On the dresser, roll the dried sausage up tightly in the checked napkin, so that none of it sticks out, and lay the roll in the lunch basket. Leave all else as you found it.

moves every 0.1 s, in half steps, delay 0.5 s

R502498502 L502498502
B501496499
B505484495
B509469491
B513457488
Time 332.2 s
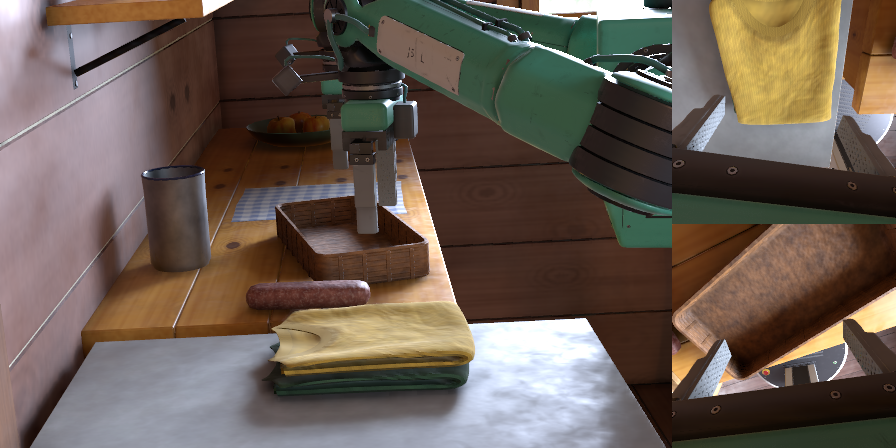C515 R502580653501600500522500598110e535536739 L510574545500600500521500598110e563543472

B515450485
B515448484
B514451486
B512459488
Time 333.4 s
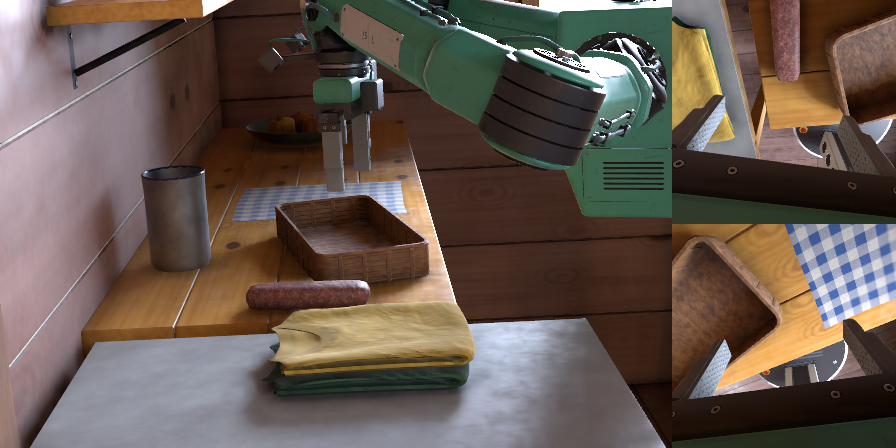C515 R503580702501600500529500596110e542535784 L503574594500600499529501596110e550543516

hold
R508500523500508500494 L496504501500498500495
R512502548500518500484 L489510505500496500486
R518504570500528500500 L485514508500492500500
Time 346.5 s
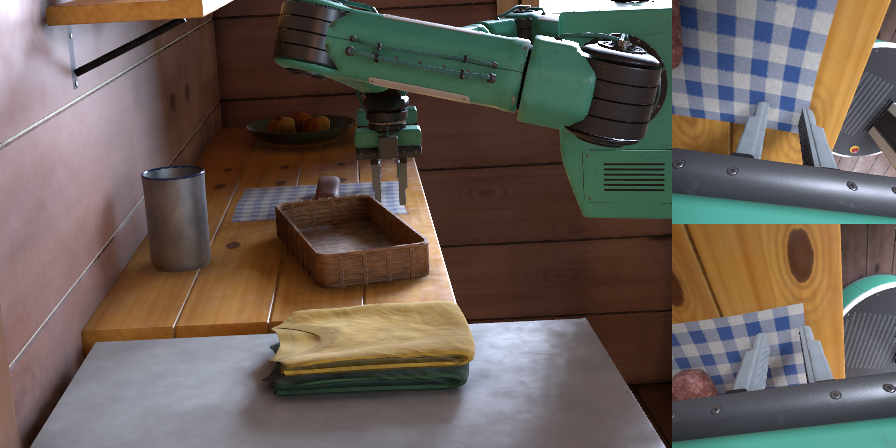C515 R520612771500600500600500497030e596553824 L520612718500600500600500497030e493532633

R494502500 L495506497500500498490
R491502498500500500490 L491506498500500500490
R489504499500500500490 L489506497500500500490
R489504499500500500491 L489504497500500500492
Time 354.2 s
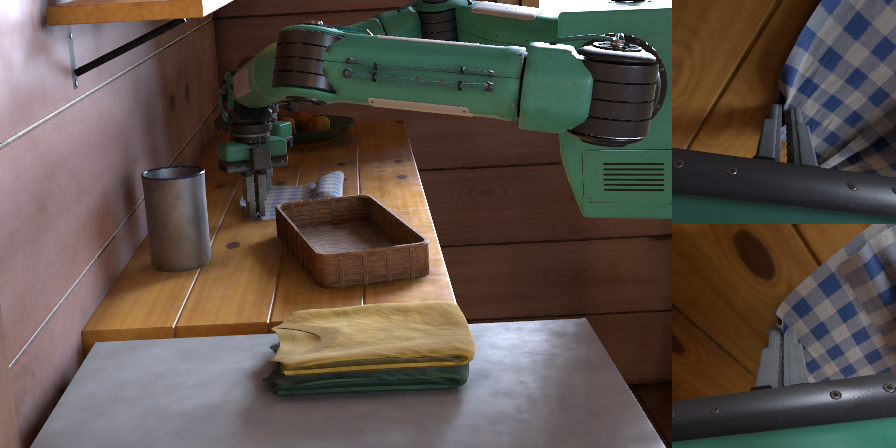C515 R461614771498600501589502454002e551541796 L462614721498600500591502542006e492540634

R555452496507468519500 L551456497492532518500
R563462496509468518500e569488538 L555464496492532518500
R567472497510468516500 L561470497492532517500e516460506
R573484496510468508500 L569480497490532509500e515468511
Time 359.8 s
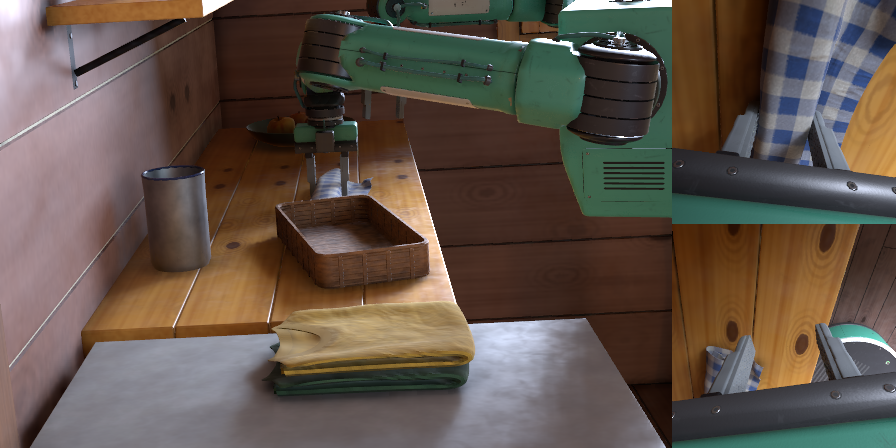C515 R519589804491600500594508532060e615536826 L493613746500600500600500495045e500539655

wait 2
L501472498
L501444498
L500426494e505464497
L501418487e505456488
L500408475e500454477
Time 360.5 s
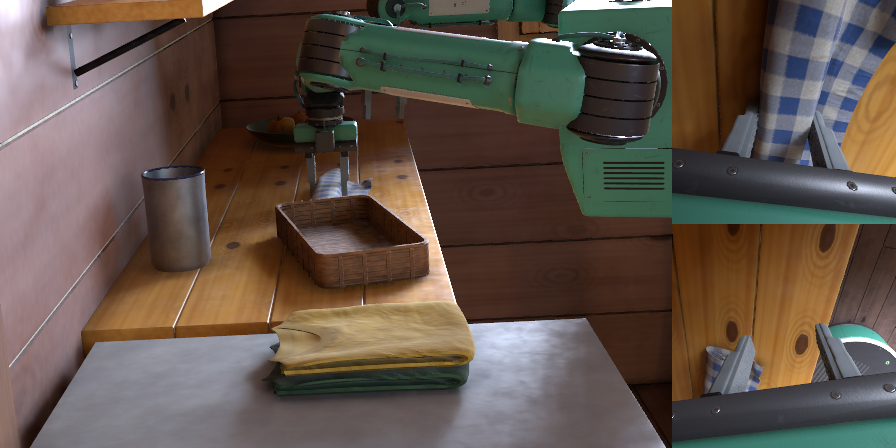C515 R520589804491600500594508532060e615536826 L493613746500600500600500495045e500540655

L500408461e495454464
L498428443500500502500e489458447
L496454429499498504500e486466436
L494480421499492511500e487468431
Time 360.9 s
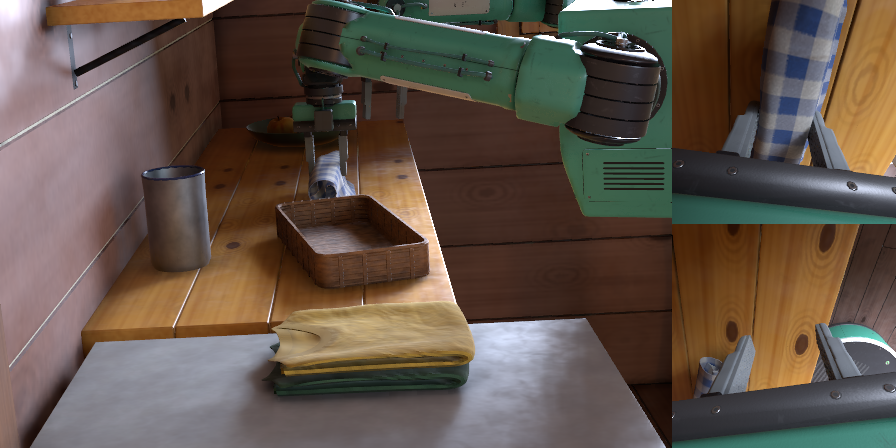C515 R520589804491600500594508532060e615536826 L493601746500600500600500495045e501534654

L493492415499490519500e491466430
L493496407497490521500e494468425
L491498399497490519500e496470420
L490500395496490517500e500470418
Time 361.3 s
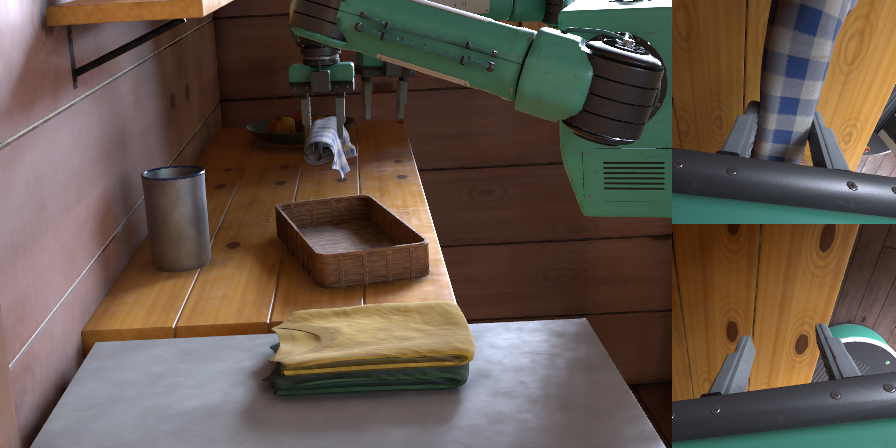C515 R520589804491600500594508532060e615536826 L493586738499600500600501495045e499523645

L492498395498490517500
L494498396498490517500
L492498395496490517500
L492498395497490519500e513482420
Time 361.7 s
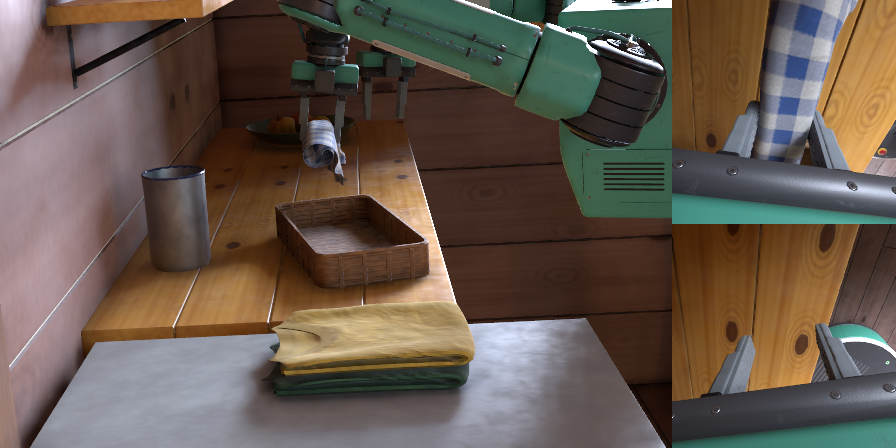C515 R520589804491600500594508532060e615537826 L491583717485599498599515502045e497516628

L492498395497490519500e518482423
L492498397498490517500e519488421
L492498395498490517500e522494416
L493498399496490517500e522500422
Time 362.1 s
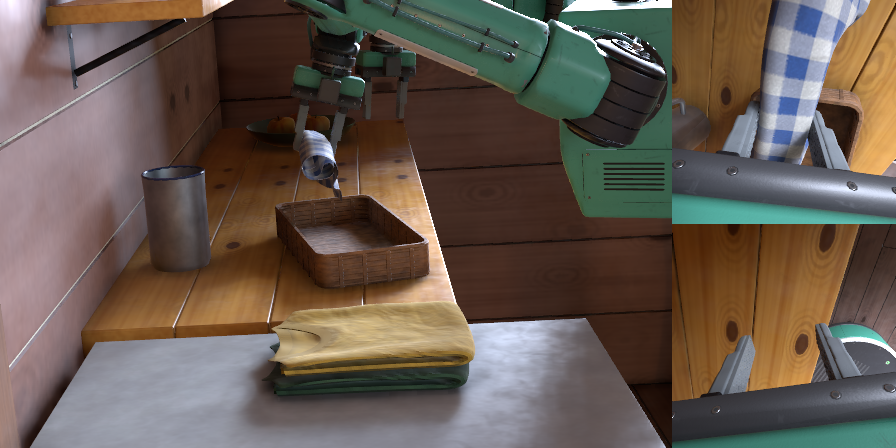C515 R520589804491600500594508532060e615537826 L488584694472596496595529509045e497510608

L494498404496492517500e523504426
L496496427497494513500e520504441
L498496451500494508500e515504461
L500498475
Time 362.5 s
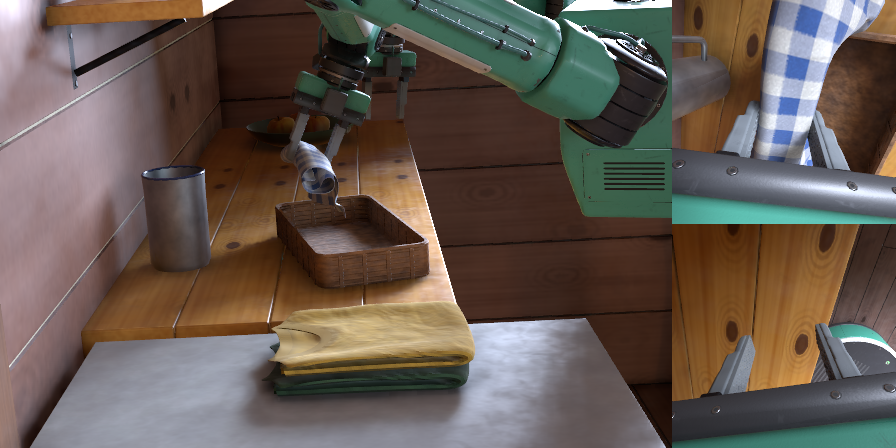C515 R520589804491600500594508532060e615537826 L486584671459591492589542516045e501506589

hold
L501498498498500500500
hold
hold
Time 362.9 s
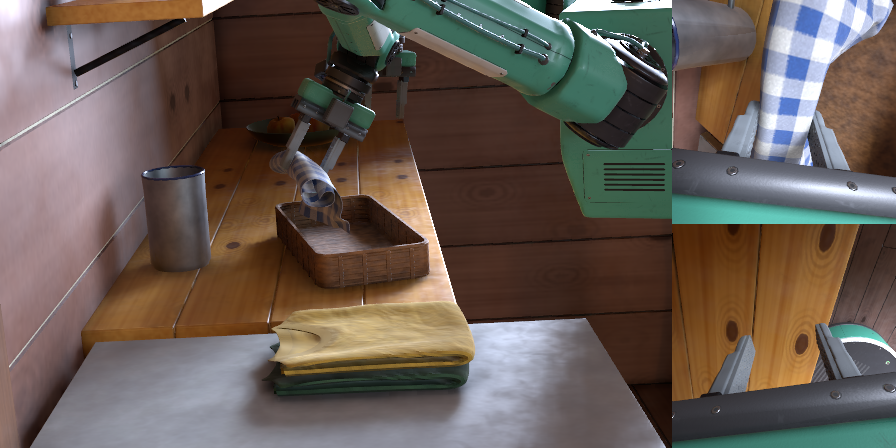C515 R520589804491600500594508532060e615537826 L484584653449585488583552520045e506507573

hold
hold
hold
hold
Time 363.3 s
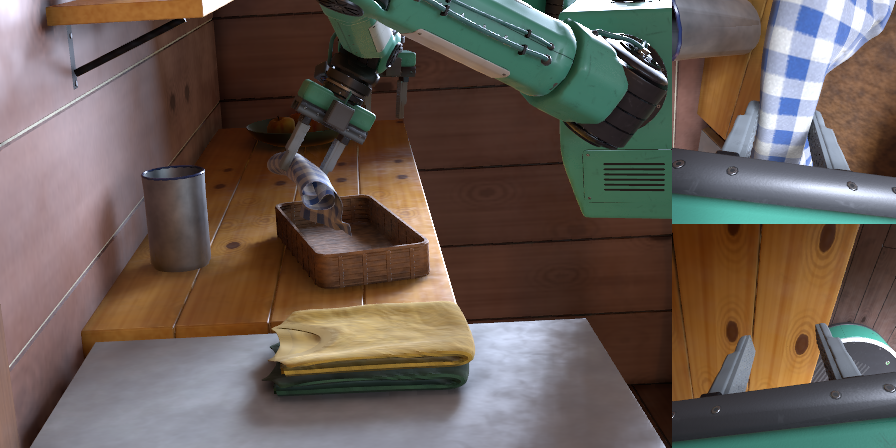C515 R519589804491600500594508532060e615537826 L484584651449585487582553520045e507507570

L504524499
L506552500
L515564502502500493500
L526560506505500486500e480530511
L539550507507500478500e486526503
L548542509509500469500e490528492
L550538510509500463500
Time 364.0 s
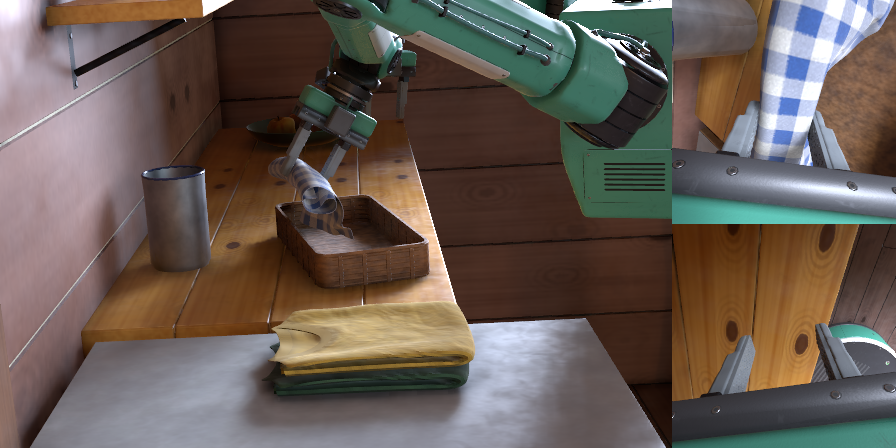C515 R520589804491600500594508532060e615537826 L485588651449585487582553520045e507508571

L546534509509500463500
L539528509510500465500
L535526508510500467500
L531524507510500473500
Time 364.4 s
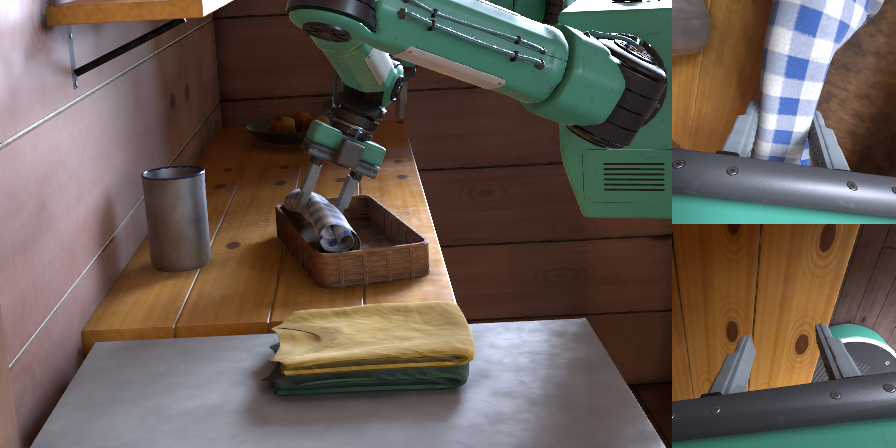C515 R520589804491600500594508532060e615537826 L491601653460591490589541522045e502514573

L526520504505500480500
L517510502503500489500
hold
hold
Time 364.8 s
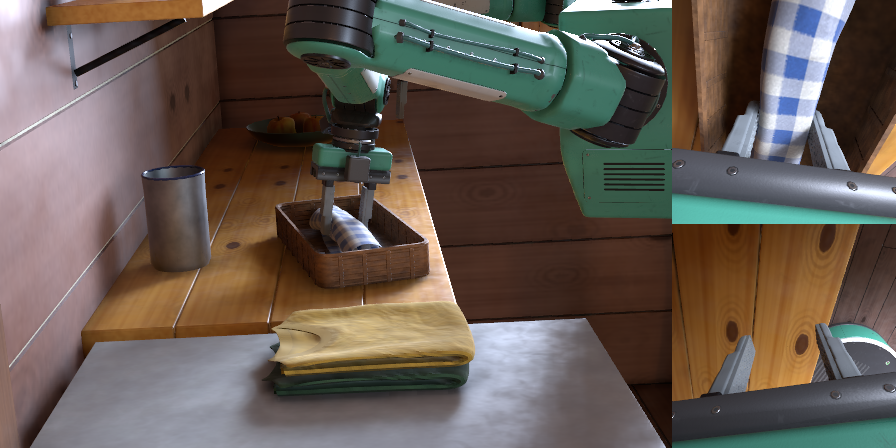C515 R519589804491600500594508532060e615537826 L499607655484599495596517524045e501522570

L501500498
L501500498500500500515
hold
hold
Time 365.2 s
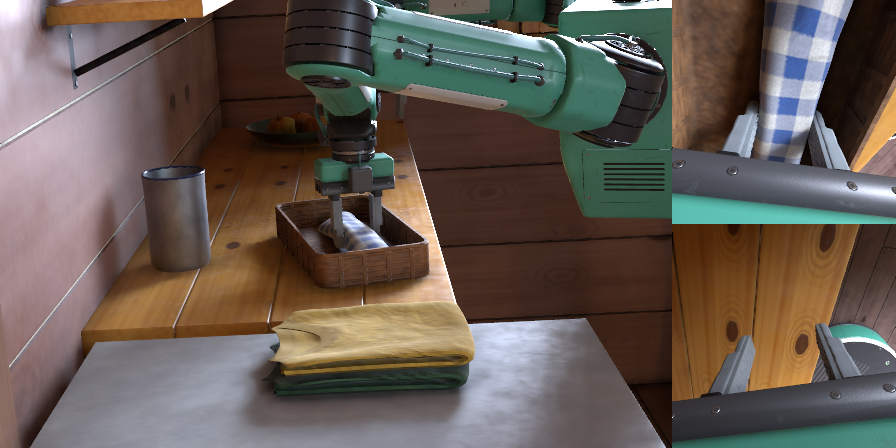C515 R519589804491600500594508532060e615537826 L505612656500600500597500524045e500527568

hold
L501496498
L501474498e506484499
L502448500500500500507e511472495
L510424499e516466492
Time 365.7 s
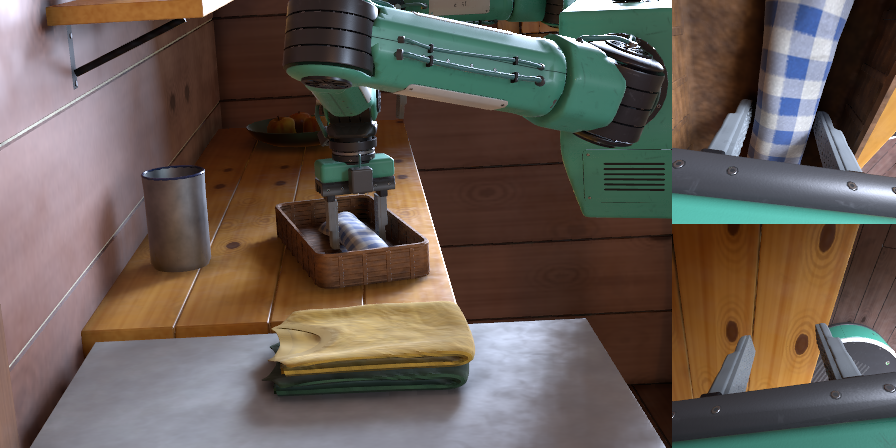C515 R520589804491600500594508532060e615537826 L505612656500600500597500524060e500527568

L518412499500500500518e520460489
L528408497e522458490
L536414497500500500508e521460493
L532432498e517468494
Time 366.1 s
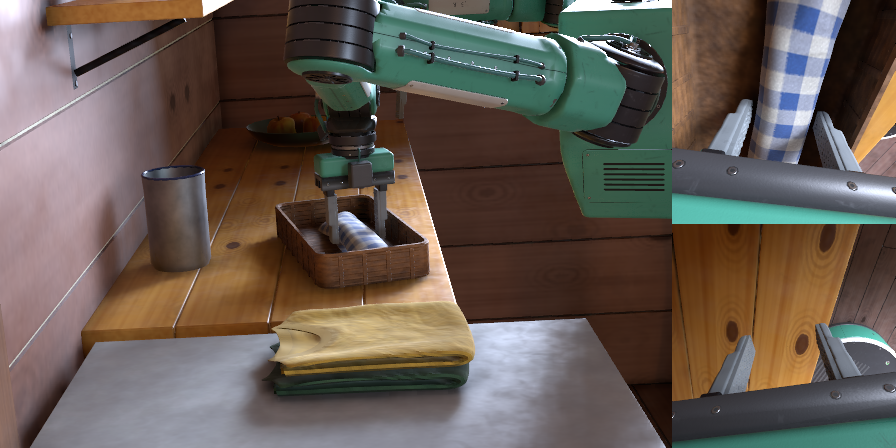C515 R519589804491600500594508532060e615537826 L505608656500600500597500524060e500526568

L524452498
L512474499
hold
hold
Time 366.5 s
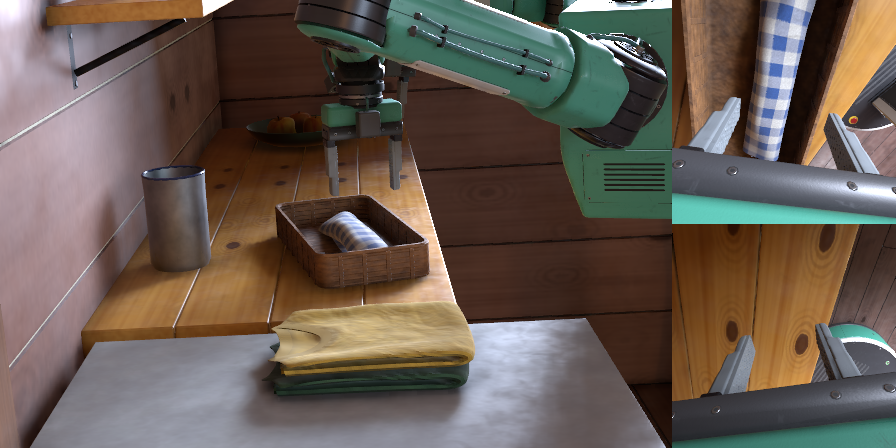C515 R520589804491600500594508532060e615537826 L509589656500600500597500524090e505517565

L501500498
hold
hold
hold
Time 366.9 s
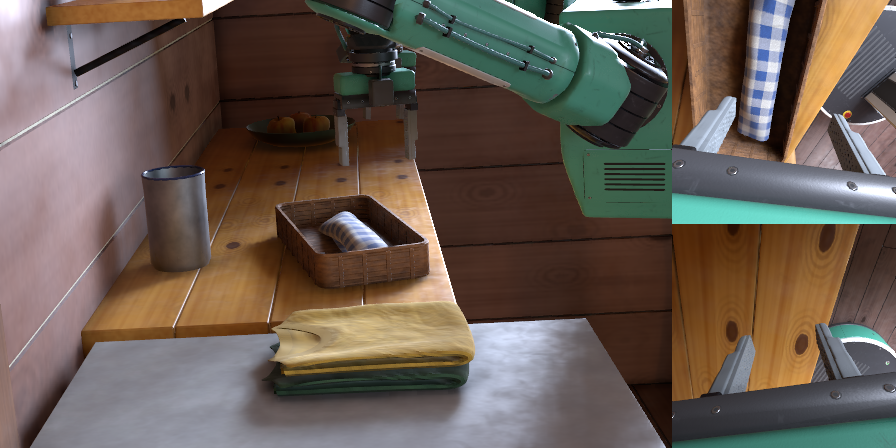C515 R520589804491600500594508532060e615537826 L513581656499600500597501524090e508511564

hold
hold
hold
hold
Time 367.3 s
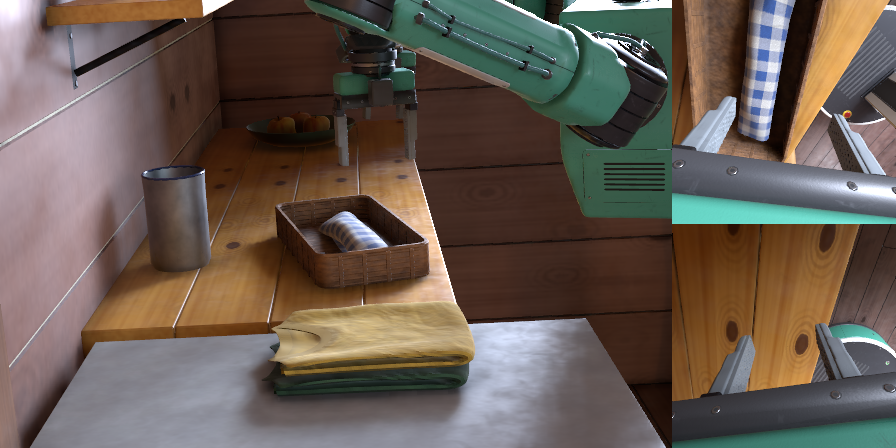C515 R520589804491600500594508532060e615537826 L513581656500600500597500524090e508511564

hold
hold
hold
hold
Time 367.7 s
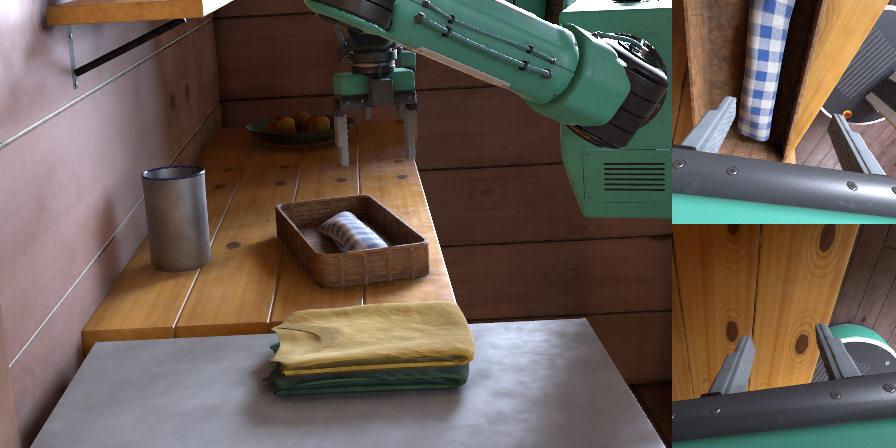C515 R520589804491600500594508532060e615537826 L513581656500600500597500524090e508511564

done
